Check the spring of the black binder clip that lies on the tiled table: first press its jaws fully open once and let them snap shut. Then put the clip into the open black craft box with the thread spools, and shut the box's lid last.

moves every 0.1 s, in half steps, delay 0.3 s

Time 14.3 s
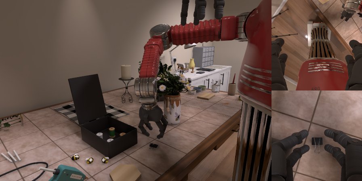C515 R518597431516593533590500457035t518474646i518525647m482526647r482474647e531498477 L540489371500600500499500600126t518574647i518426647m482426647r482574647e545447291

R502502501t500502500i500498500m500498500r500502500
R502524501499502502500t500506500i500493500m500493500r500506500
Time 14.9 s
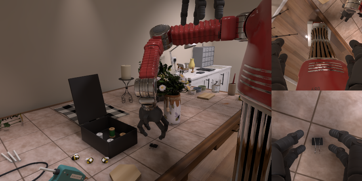C515 R518599431516593532590500456048t518468647i518532647m482532647r482468647e531499477 L540489371500600500499500600126t518574647i518426647m482426647r482574647e545447291

Rt500510496i500484494m500484494r500516494
Rt500518492i500473487m500471486r500529487
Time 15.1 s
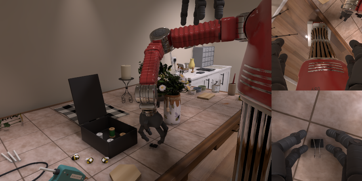C515 R518605431516593532590500456035t518474647i518525647m482526647r482474647e531503476 L540489371500600500499500600126t518574647i518426647m482426647r482574647e545447291

Rt500525488i500466480m500462479r500537480
Rt500517492i500476486
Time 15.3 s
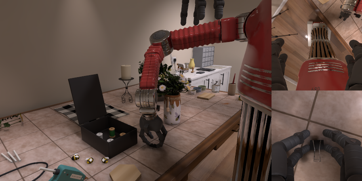C515 R519608431516593532590500456024t518479646i518519646m482522647r482478647e531505475 L540489371500600500499500600126t518574647i518426647m482426647r482574647e545447291

Rt500510496i500487493m500468484r500532484
Rt500502499i500496499m500477490r500523490
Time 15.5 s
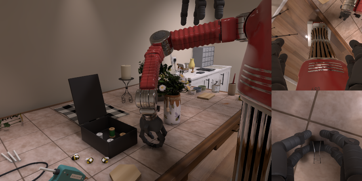C515 R518608431515594532590500456005t518487643i518508642m482520645r482480645e531505475 L540489371500600500499500600126t518574647i518426647m482426647r482574647e545447291

R500496500t500495501i500505502m500486495r500514495
R500486500t500489503i500514505m500496499r500504499
R502472501t500488504i500516506m500499500r500501500
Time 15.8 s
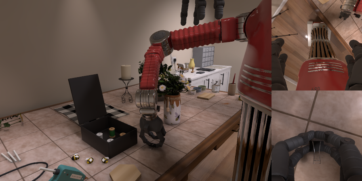C515 R519608431515594532590500456000t518492642i518502639m482518645r482481645e531505476 L540489371500600500499500600126t518574647i518426647m482426647r482574647e545447291

R503458499t500501500i500500501m500485495r500515495
R503452499t500516493i500479489m500470486r500530486
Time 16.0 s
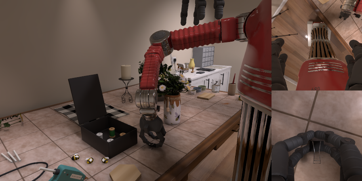C515 R518608431515594532590500456000t518489642i518504640m482519645r482480645e531505476 L540489371500600500499500600126t518574647i518426647m482426647r482574647e545447291

R500464500t500523489i500470482m500463480r500536480
Rt500516492i500478486m500464480
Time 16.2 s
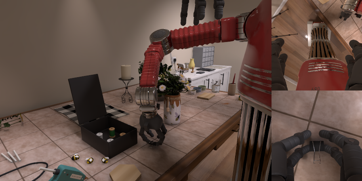C515 R519605431515594532590500456018t518481645i518515644m482520646r482479646e531504476 L540489371500600500499500600126t518574647i518426647m482426647r482574647e545447291

Rt500512495i500485492m500465482r500535482
Rt500505498i500494498m500473488r500527489
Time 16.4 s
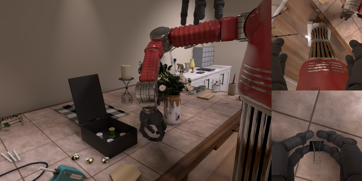C515 R519600431515594532590501456000t518491641i518503640m482519645r482481645e531501478 L540489371500600500499500600126t518574647i518426647m482426647r482574647e545447291

Rt500498501i500502502m500483494r500517494
R503496499t500491504i500511505m500493499r500507499
Rt500490504i500514506m500495500r500505500
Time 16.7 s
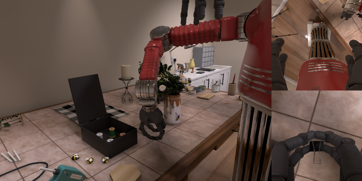C515 R518600431515594532590500456000t518492641i518502639m482518645r482481645e531500478 L540489371500600500499500600126t518574647i518426647m482426647r482574647e545447291

Rt500498501i500504502m500488496r500512497
Rt500512494i500485492m500473488r500527488
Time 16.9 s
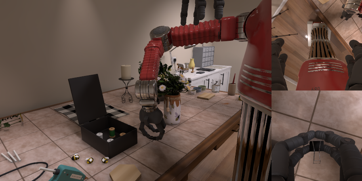C515 R518600431515594532590500456000t518490642i518503640m482519646r482481646e531500478 L540489371500600500499500600126t518574647i518426647m482426647r482574647e545447291

Rt500523488i500469481m500461478r500539478
Rt500519490i500474484
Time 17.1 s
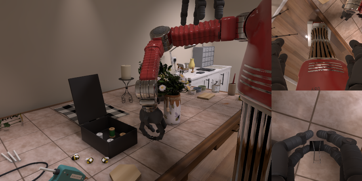C515 R519599431515594532590500456010t518485645i518510643m482519647r482480646e531500478 L540489371500600500499500600126t518574647i518426647m482426647r482574647e545447291

Rt500510495i500486492m500467482r500533483
R495484502498494499500t500504499i500494498m500474489r500526489
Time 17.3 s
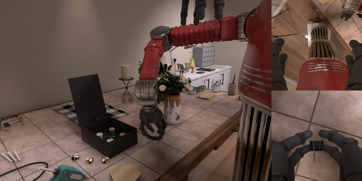C515 R519599431515594532590500456000t518491642i518504641m482519646r482481646e531500478 L540489371500600500499500600126t518574647i518426647m482426647r482574647e545447291

R483460508496480498500t500497502i500504503m500484495r500516495
R468442511496470500500t500490504i500513506m500494499r500506499
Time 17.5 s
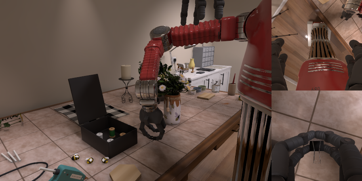C515 R519599431515594532590500456000t518492641i518502639m482518646r482481646e531500478 L540489371500600500499500600126t518574647i518426647m482426647r482574647e545447291

R457438515496464500500
R450446516496462500500t500497501i500505502m500490497r500511497e506458516
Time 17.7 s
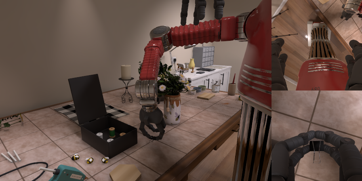C515 R518598431515594532591500458000t518491642i518503640m482518646r482481646e531498479 L540489371500600500499500600126t518574647i518426647m482426647r482574647e545447291

R442452519495460502500t500509497i500489495m500479492r500521492e504462511
R437460521495460502500t500518492i500476487m500468484r500532485
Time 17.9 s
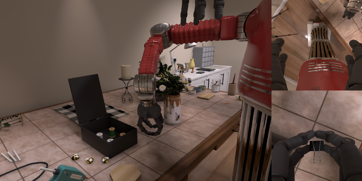C515 R515593432512594532594499467002t518488643i518506642m482519647r482480647e532495480 L540489371500600500499500600126t518574647i518426647m482426647r482574647e545447291

R433464524497460501500t500518491i500475485m500465481r500535481
R431468525499462502500t500509495i500486492m500468484r500532484
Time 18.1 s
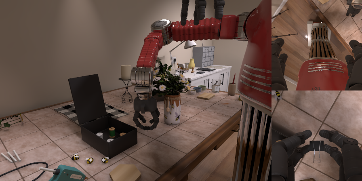C515 R510587434508595531598498480014t518483645i518513645m482519647r482480647e532491482 L540489371500600500500500600126t518574647i518426647m482426647r482574647e545447291

R432478523499462502500t500503499i500496498m500477490r500523490
R429482524499460502500t500495502i500505503m500487496r500513496
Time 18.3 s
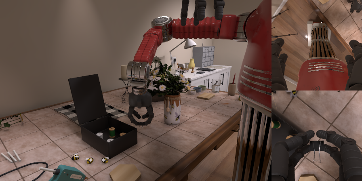C515 R501583437502595530600499498000t518492642i518503640m482518647r482481647e533487484 L540489371500600500499500600126t518574647i518426647m482426647r482574647e545447291

R429486524501460503500t500490503i500512505m500494498r500506498
R428490526501460503500
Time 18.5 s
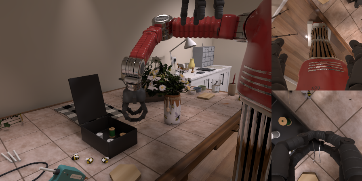C515 R496580439498595530600499508000t518492642i518502640m482518647r482481646e533486484 L540488371500600500499500600126t518574647i518426647m482426647r482574647e545447291

R429496524503462504500t500499500i500501500m500487495r500513495
R429500524503462504500t500511496i500487494m500477490r500523491e494504488
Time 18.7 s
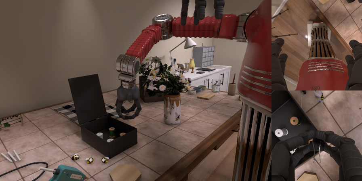C515 R488579441494596529598499522000t518491643i518504641m482518647r482481647e533486484 L540489371500600500499500600126t518574647i518426647m482426647r482574647e545447291

R429504524505460504500t500520491i500474485m500465482r500535482
R432508523505460504500t500520490i500474484m500461478r500539478
